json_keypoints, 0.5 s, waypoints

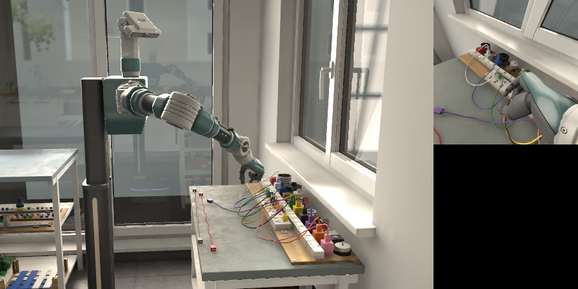R 501 -140 944, -15 40 -90, 94 35 -1, 11, tips 15 28 125, 15 65 125, 6 43 74, -10 40 66, -21 39 60. Base. Camera 187 -1806 1434, 11 97 -20, 99 -11 1
{"arm": {"points": [519.5, -188.3, 1052.2, 486.3, -145.4, 944.1, 515.6, -134.6, 943.9], "thumb": [14.9, 27.9, 124.7], "index": [15.3, 65.0, 125.3], "middle": [6.1, 43.3, 74.2], "ring": [-9.6, 40.1, 66.4], "little": [-21.3, 38.9, 59.5]}, "base": [0.0, 0.0, 0.000]}

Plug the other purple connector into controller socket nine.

{"arm": {"points": [453.8, -102.7, 997.2, 403.4, -43.1, 904.7, 430.2, -27.1, 905.7], "thumb": [14.9, 27.2, 124.5], "index": [15.1, 65.4, 125.3], "middle": [6.0, 43.2, 73.7], "ring": [-9.6, 40.2, 66.5], "little": [-20.8, 39.0, 58.7]}, "base": [0.0, -0.1, 0.000]}
